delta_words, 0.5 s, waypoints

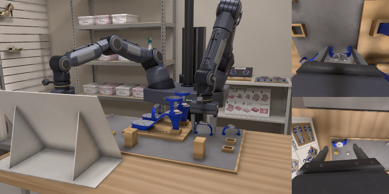R -353 315 1084, 0 100 0, 29 0 96, 82. L 242 385 1083, 0 100 0, -87 0 49, 80. Base. Camera 1199, 0 22 98, 100 2 0

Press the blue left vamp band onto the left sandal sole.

R right 0 L left 1 down 1 tipaway 0 close 17 B500500500
